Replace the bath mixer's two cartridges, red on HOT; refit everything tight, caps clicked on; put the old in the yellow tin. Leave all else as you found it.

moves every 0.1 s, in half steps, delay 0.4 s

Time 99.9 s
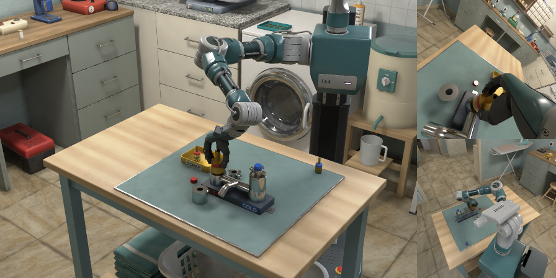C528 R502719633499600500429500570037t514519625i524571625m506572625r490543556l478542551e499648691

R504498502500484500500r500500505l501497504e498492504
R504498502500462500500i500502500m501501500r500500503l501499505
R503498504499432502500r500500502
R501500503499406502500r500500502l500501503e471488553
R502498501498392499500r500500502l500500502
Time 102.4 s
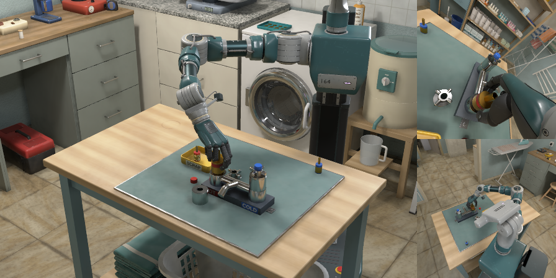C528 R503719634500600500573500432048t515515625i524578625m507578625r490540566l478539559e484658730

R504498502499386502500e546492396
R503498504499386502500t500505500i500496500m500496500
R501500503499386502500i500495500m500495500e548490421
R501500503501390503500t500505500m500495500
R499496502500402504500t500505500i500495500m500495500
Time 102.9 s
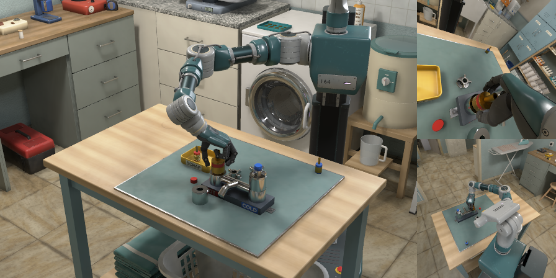C528 R503719633501600499595500532048t515515625i524578625m507578625r490540566l478539559e492660701

R501498503500426504500t500500499i500495500m500495500
R501498503501466503500t500499500i500498500m500498500
R499498502501512503500t500508499i500497500m500498499r500500499e504496497
R499500502499564502500t501517497i499494499m500495498r500500497l501500498
R499498502499598502500t502524494i499490497m499491496
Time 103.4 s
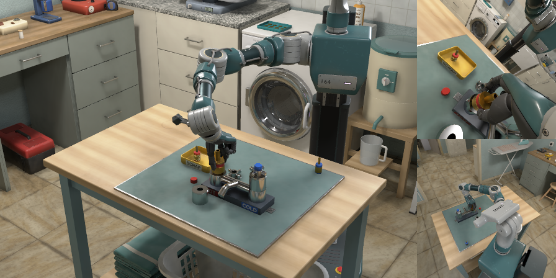C528 R503719633501600500538500592037t515520625i524572626m506572626r490540566l478539559e500658688

R501498503500614500500t503521494m499490496r500500497l501501497e465510552
R503498504502616501500t504522494i499488497m499488496r500500497
R503496504500618500500m500488497l501500498
R503496504500618500500r500500497l500500498e455502601
R501496503500618500500
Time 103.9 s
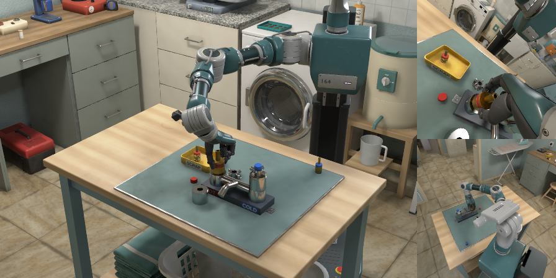C528 R503719633500600500579500562034t513523624i524572625m506571625r490540563l479540557e496659694

R504496502500618500500t505521495r500501497l500500498
R502498501500620500500e475494605
R504498502500614500500r500501498l500501498
R503498504498604499500
R504498502498594499500
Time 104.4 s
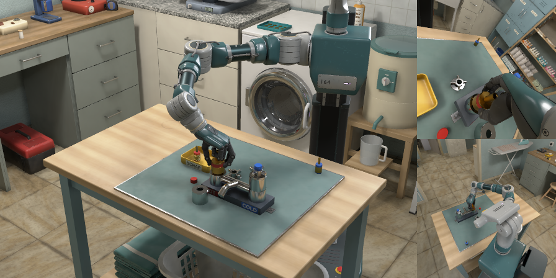C528 R503719633499600501597501477034t514523624i524572625m506571625r490540560l479540554e488659712

R504498502500588500500r500501499l500501499
R504500502500584500500
R504500502499580502500
R504500502499582502500t503522494r500501499
R502500501500584500500
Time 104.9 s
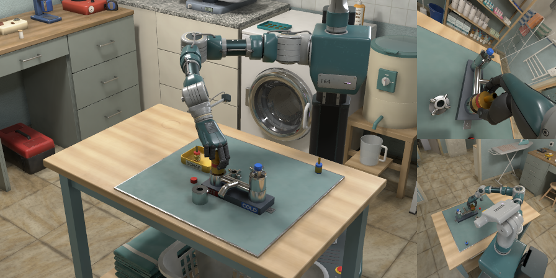C528 R503719633500600501543500410034t515522624i524571625m506570625r490541557l478541552e484658733

R502500501500588500500
R503500499500598500500
R503500499502610501500e509482423
R503500499502616501500
R503500499502618501500
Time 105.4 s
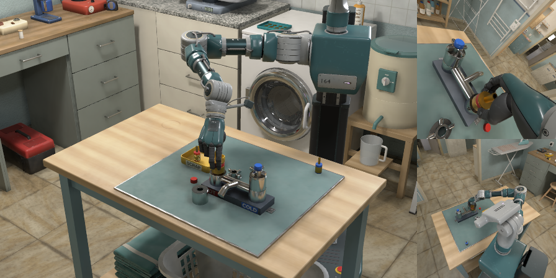C528 R503719634500600500468500405034t516522624i524571625m506570625r490542556l478542551e484658735

R503500499502618501500
R502500501502618501500e534496399
R502500501502618501500
R502500501502614501500e541494417
R504500500502600501500e540478433
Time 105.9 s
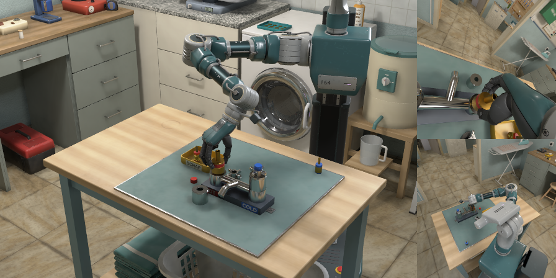C528 R503719633500600500404500473034t514521624i524570625m506569625r490542556l478542551e488655712

R503498499500582500500t504518497i498493499m500493498e535468448
R503498499501558498500t501506499i499497499m500498499
R502498501501536498500t500499500i501500500m500500499e515488478
R502500501501518498500t501499500i501501500m500501500
Rt501498500i500502500m500501500
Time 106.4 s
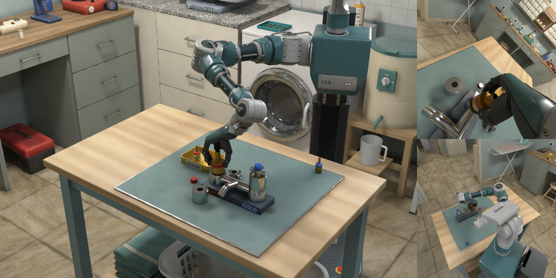C528 R503719633499600500418499557034t514521624i524570625m506570625r490542556l478542551e497651694

Rt501498500i500503500m500502500
Rt501495500i500506500m500506500r500499502l500499501
Rt501496500i500505500m500507500r500497503l500500503
R504498502500488500500t501498500m500505500r500498506l500499504
R504498502500468500500t501500500l501497504
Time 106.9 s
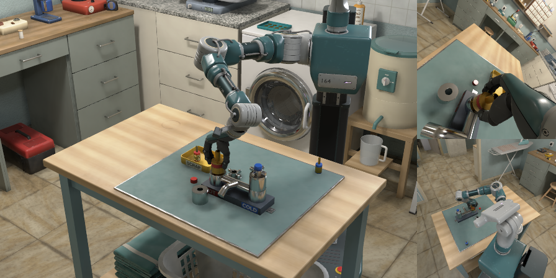C528 R502720633500600500429500570040t513518624i524573625m506572625r490542556l478542551e499650691

R504498502498438499500r500500503l501498504e485486528
R502498501498412499500r500500502l501499504
R501498503497394501500r500500502
R501498503499388502500r500500502e460496581
R502498501500386500500r500500502l500500501
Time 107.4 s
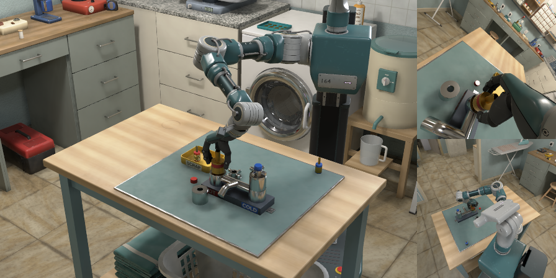C528 R503719633500600500416500554049t514515624i524578625m506579625r490540562l478539556e497648694

R502498501500386500500r500500502e463508598
R502500501498386499500
R504500502498386499500
R501500503498390499500
R502498501498398499500
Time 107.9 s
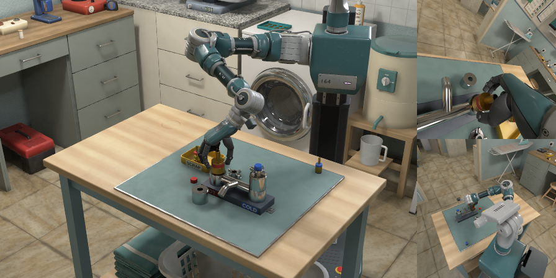C528 R503719633500600501404500472049t515515624i524578625m506579625r490540565l479539559e490647708

R500498500498406499500
R502498501498414499500
R500498500498420499500
R502498501498424499500
R502498501498424499500
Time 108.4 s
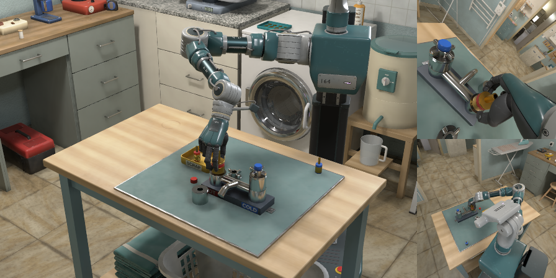C528 R503719633500600501473501404049t515515624i524578625m506579625r490540566l479539560e484654734

R502496501498424499500
R502496501500420500500e499524469
R504496502500408500500
R505500504498398499500
R504498502496390498500
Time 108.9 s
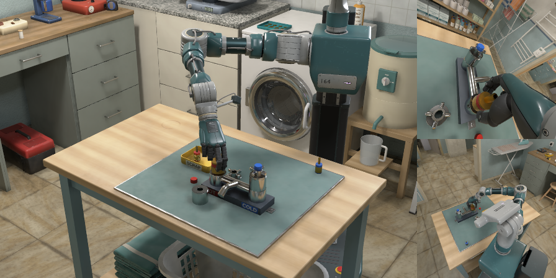C528 R503719633500600500538500407049t515515624i524578625m506579625r490540566l479539560e484656735

R504498502498386499500
R504498502500384500500
R504498502499386502500e536504389
R504500502499386502500
R503500504499386502500t500503500i499498500m500498500
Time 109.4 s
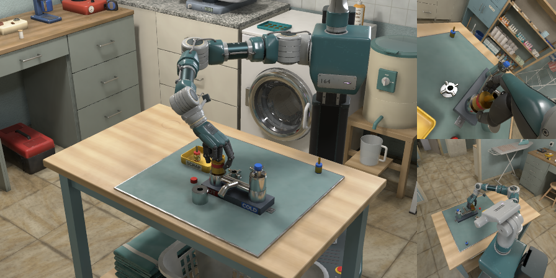C528 R503719634500600500591500459049t515515624i524578625m506579625r490540566l479539560e485660723

R503500504499384502500t500505500i499495500m500495500
R501500503501388503500t500505500
R499498502500398504500t500505500i500496500m500495500
R499498502500416504500t500504500i500496500m500495500
Rt500499500i500501500m500495500e516472481
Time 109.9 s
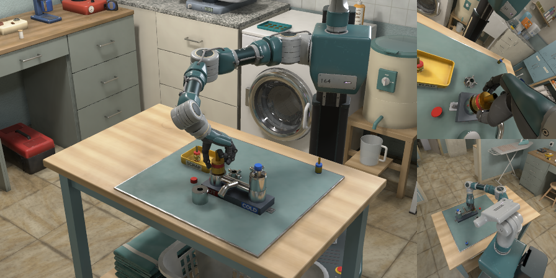C528 R503720633501600499579500561044t515517624i524576625m506577625r490540566l479539560e496662695

R501498503501496503500t500504500i500499500m500499500
R502498501499550502500t500513497i500496499m500496498r500501498l500500498
R502498501500590500500t501521495i499491498m500492497r500500497l501500497
R501498503500612500500t502521495i499490498m500490497e469512547
R503498504502616501500t503521495i499489498m500488497r500500497l501501497
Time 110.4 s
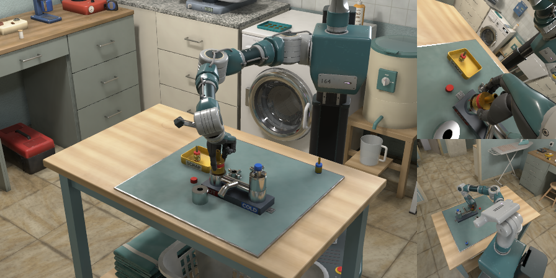C528 R503719633500600500536500593038t515519625i523573625m506572626r490540566l479539560e500658688

R503496504502616501500r500500497e458500582
R503496504500618500500l500500498
R501496503500618500500i498490498r500500497l500500498
R502498501500618500500e465498607
R502498501500616500500t505521494r500501497l500501498
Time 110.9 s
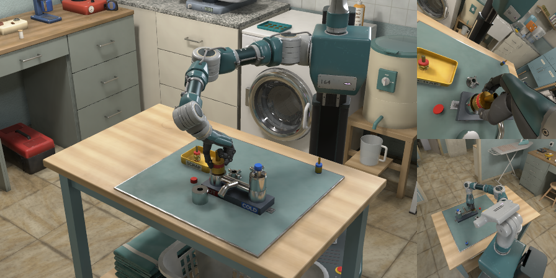C528 R503720633499600501595500532034t513522624i525571625m506572625r490540561l479540555e492660701

R502498501499614502500
R504498502499606502500
R504498502499596502500i498489497r499501499l500501499
R504498502499588502500
R504498502499582502500
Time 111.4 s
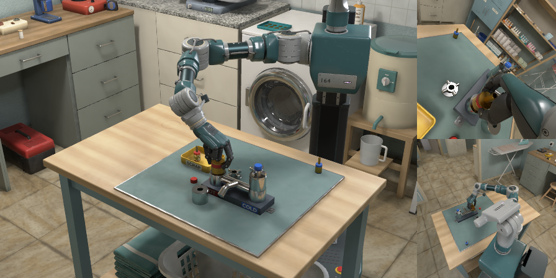C528 R503720633500600501584501446034t515523624i524571625m507572625r491541558l479540553e485659721

R502500501499578502500r500501499l500501499
R502500501500580500500e503492504
R502500501500582500500
R502498501500586500500
R502500501502594501500
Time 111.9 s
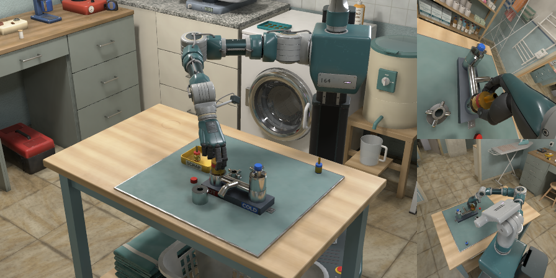C528 R503720633500600500515500401034t516522624i524571625m506571625r490542557l478542551e484659737

R503500499502606501500
R503500499502614501500
R503500499500618500500
R502500501500618500500e527492395
R502500501502618501500
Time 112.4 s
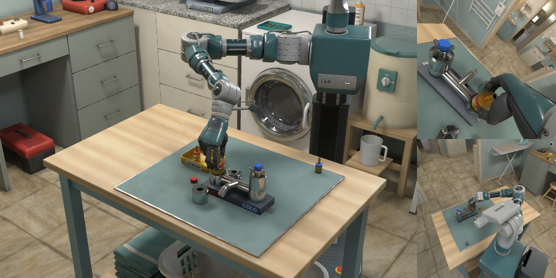C528 R503720633500600500450500413034t516522624i524571625m506571625r490542556l478542551e484657733

R502498501502616501500e538496403
R502500501503616499500e542494409
R502498501503606499500e540482424
R503498499503592499500t504522495i498492499m500492497r500501500e538468438
R504498502500568500500t502510498i499496499m500496498e528472458
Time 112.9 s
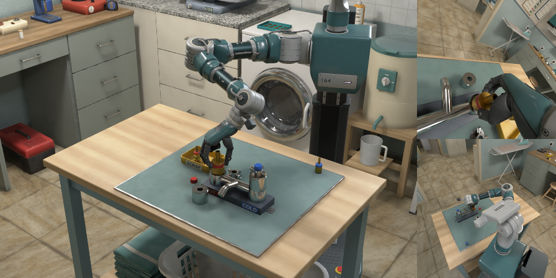C528 R503720633500600499400500495034t515521624i524570625m506570625r490542556l478542551e489656710

R502498501500546500500t501500500i501500500m500499500r500499500e521480474
R502498501499524497500t500499500i500501500m500501500r500499500
Rt501498500
Rt501498500i500502500m500502500
R504500502500500500500t501497500i500503500m500503500
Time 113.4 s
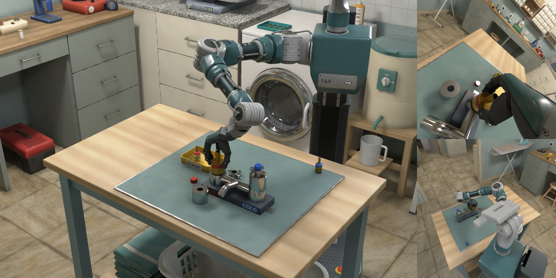C528 R503720633499600500424499565035t514521624i524571625m506571625r490543556l478542551e498651693

Rt500496500i500506500m500506500r500498502l500499501
R504500502500498500500t500497500r500499506l501497503
R502498501500480500500r500499505l501498506
R502498501500456500500l500499504e490490517
R501498503500426500500t501500500r500500502l500500502
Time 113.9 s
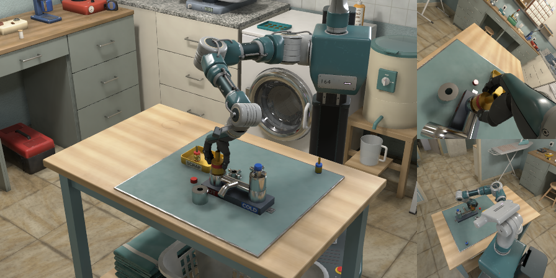C528 R503720633500600500429500570042t515517624i524574625m506575625r490542556l478542551e499650691

R503498504500404500500r500500502l500500502e473480554
R501498503498390499500
R502498501497388501500r500500502
R502498501497388501500r500500502l500500502e462506591
R502500501500386500500r500500502
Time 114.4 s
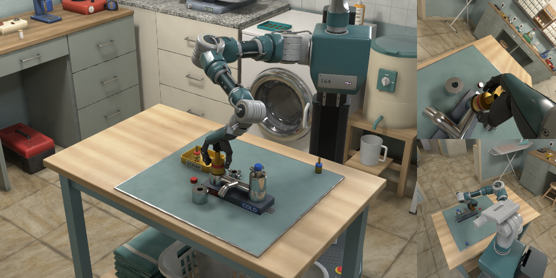C528 R503720633500600500409500540049t515515624i524578625m506579625r490540562l478540556e497648695

R504498500500386500500
R502500501498388499500r500500501l501499501
R502498501498394499500
R499498502498400499500
R502496501498408499500
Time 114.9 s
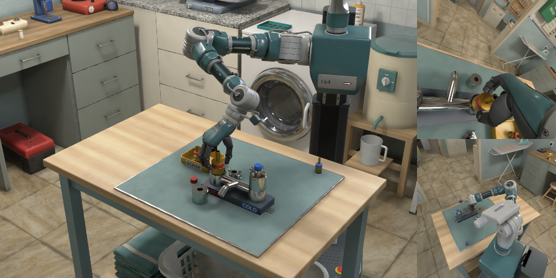C528 R503720633500600501421501439049t515515624i524578625m506579625r490540565l478540559e486649720

R502498501498416499500
R502498501499422497500
R500498500499424497500
R500496500498424499500
R502498501497422501500e499516478
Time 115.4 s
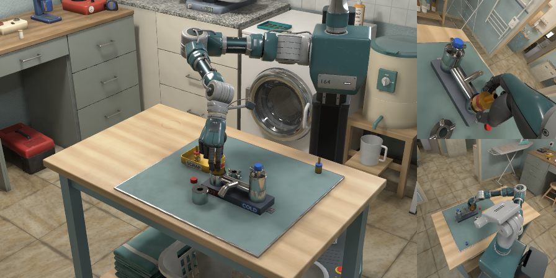C528 R503720633499600501492501400049t515515624i524578625m506579625r490540566l479539560e484655736

R504496502497416501500
R505498503498404499500e503526446
R504498502498394499500
R505500503498388499500
R504498502498386499500
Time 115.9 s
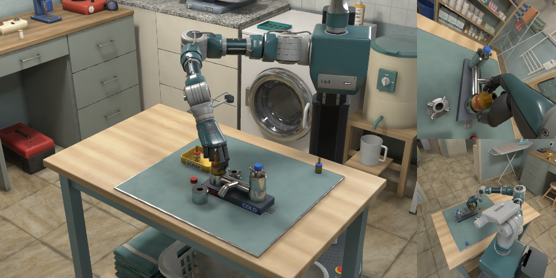C528 R503720633499600500555501417049t515515624i524578625m506579625r490540566l479539560e484657732

R504498502500384500500e535504391
R504498502499384502500e543496390
R504498502499386502500e548486397
R501498503499386502500t500505500i500495500m500495500
R501498503500386504500
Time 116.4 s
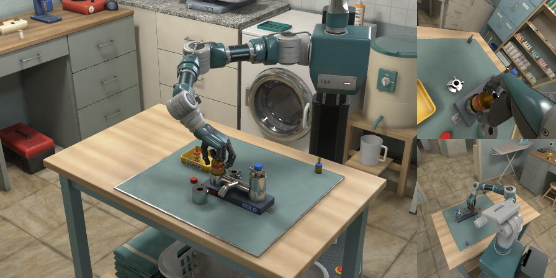C528 R503720633501600499599499485049t515515624i524578625m506579625r490540566l479539560e487661716

R501498503500390504500m500495500e541492435
R501498503500402504500t500504500i500496500m500495500
R499498502501430503500i500496500m500495500
R501500503501470503500t500499500i500499500m500495500
R499498502499518502500t500506499i499498500m500498499l500500499
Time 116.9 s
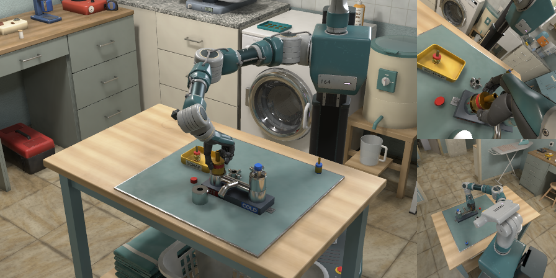C528 R503720633501600499568500574040t515519624i524574625m506574625r490540566l479539560e497660693

R499498502499568502500t500514497i499494499m500495498r500500497l500500498e487508518
R499498502500600500500t502522495i499490498m500491497l501500497
R501498503502614501500m500490496r500500497e466508555
R501498503502616501500t504521495i499488497m499488496r500500497l501500497
R503498504502616501500
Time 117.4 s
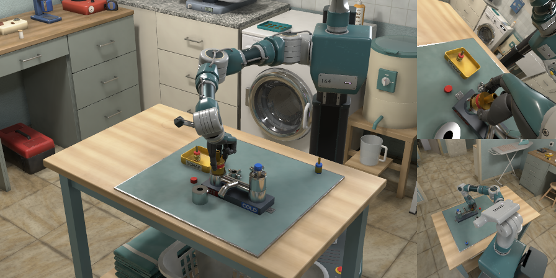C528 R503720633500600500544500590037t515520624i524572625m506571626r490540566l479539559e500659688

R503496504500616500500r500500497l500500498
R501496503500616500500r500500497l500500498
R501498503500616500500
R502498501500616500500t504521495r499501497l500501498
R502498501500612500500
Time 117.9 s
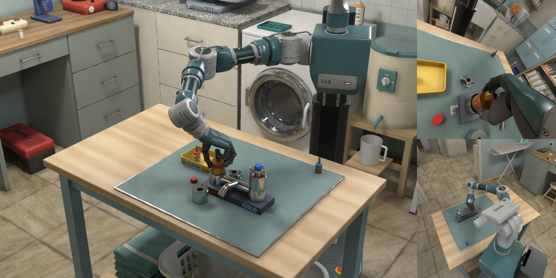C528 R503720633500600501600500507034t514522624i524571625m506571625r491540561l480539555e490661707

R502498501499602502500
R504498502499594502500r500501499l500501499
R504498502497588501500
R504498502498584499500
R504500502500580500500m500490497r500502499l500501499
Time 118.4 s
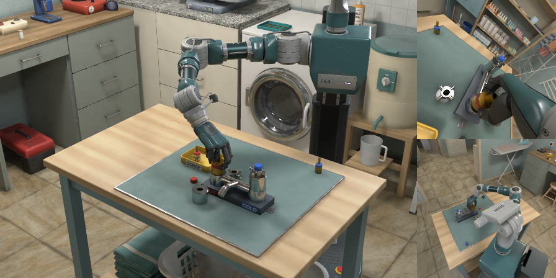C528 R503720633500600501570501428034t515522624i524571625m506570625r490541557l479540552e484661727

R504500502502580501500
R502500501500582500500
R502500501499582502500e503492475
R502500501499580502500
R503498499500570500500
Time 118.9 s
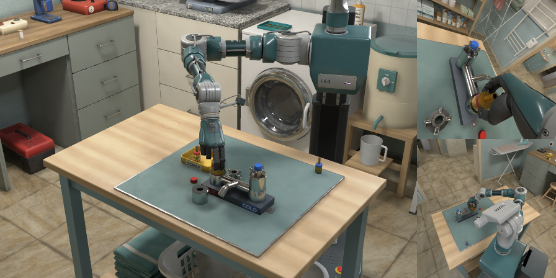C528 R503720633500600501505501400034t515522624i524571625m506570625r490542556l478541551e484660737

R503498499500544500500
R500498500500518500500
hold
hold
hold
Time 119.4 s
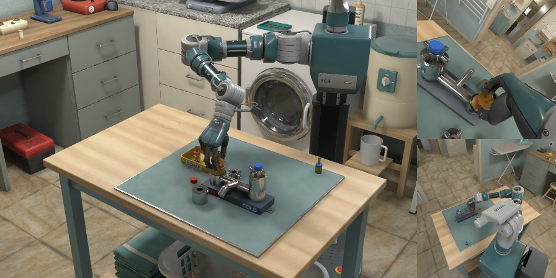C528 R503720633500600500442500418034t515521624i524571625m506570625r490543556l478542551e484659730

R502500501500506500500t505533489i497484496m500485495
R502500501500512500500t506543482i497479493m500481492
R502500501500518500500t506544481i497478493m499480492
R504500502500524500500t506544481i497477493m499479492
R504500500500528500500
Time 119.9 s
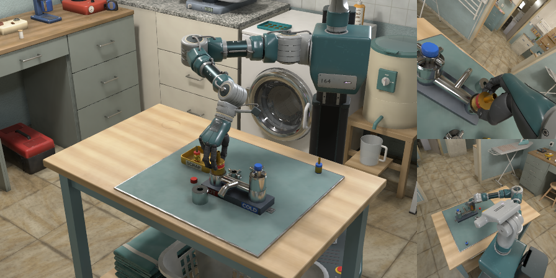C528 R503720633500600500441500419034t515521624i524570625m506569625r490543556l478542551e484659729

R502500501500530500500m500479491
R502500501500532500500
R502500501500532500500
R502500501502532501500
R503500504502532501500t510544480
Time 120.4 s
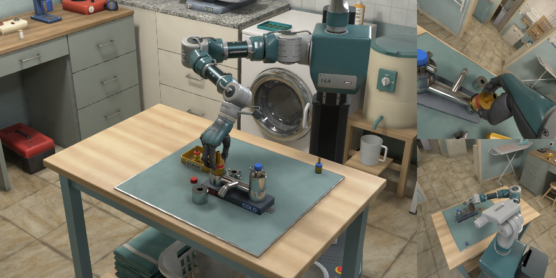C528 R503720633500600500426499433033t514522624i523570625m507570625r490543556l478542551e485659725

R503500504500534500500
R503500504500532500500
R501500503500526500500t513544480m497477490
R501500503500518500500e505494485
R502500505501514498500
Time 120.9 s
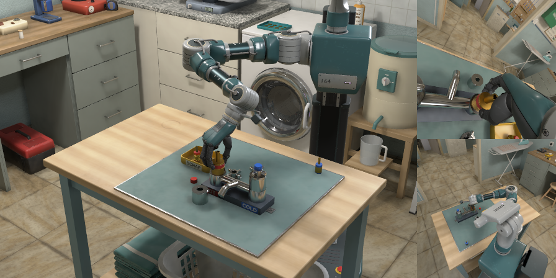C528 R503720633500600500410499456032t511522624i524569625m508570625r490543556l478542551e486660718

R500500504503512499500
R501500503502512501500
R503500504500512500500t513544480i497477492m500478491
R503500504500512500500
R502498501500500500500
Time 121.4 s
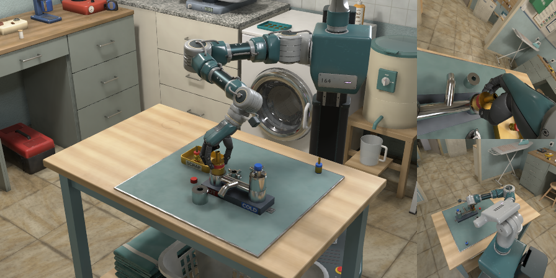C528 R503720633500600499405500469032t512523624i524570625m505570625r490543556l478542551e487659714

hold
hold
hold
hold
Rt512538485i496480493m501483493
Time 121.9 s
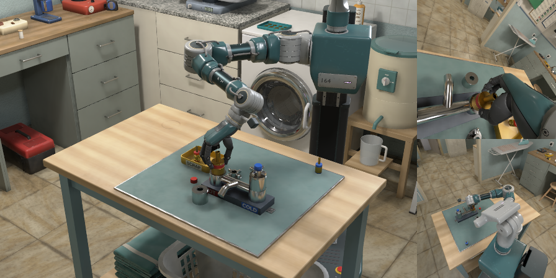C528 R503720634500600500404500473032t513523624i525570625m504569625r490543556l478542551e488659713

R503496499t505517496i498491498m501493498
Rt500499500i500501500m499500500
R503494499t500499500i500501500m500501500
Rt501499500i500502500m500501500
R504492502t501499500i500502500m500502500
R504484502t501497499i500504500m500504499
R504470502t502492499i499509500m501510499r500499502l500499501
R504450502t502494500i499506500m502509500r500498506l501498505
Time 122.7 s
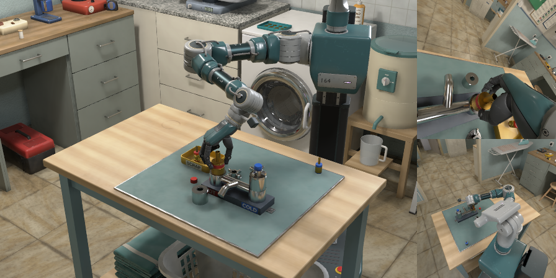C528 R503720633500600500404500473037t512519624i526571625m504570626r490543556l478542551e488659713

R504434502t501499500i499502500m502503500r500498505l500498504
R503428504500506500500t501497501i499504500m501505500r500497504l501498504
R502434501500512500500t500496500i499506500r500498503l501499503
R501452498500516500500r500499503e507478485
R500468496500518500500t500498500l500500502
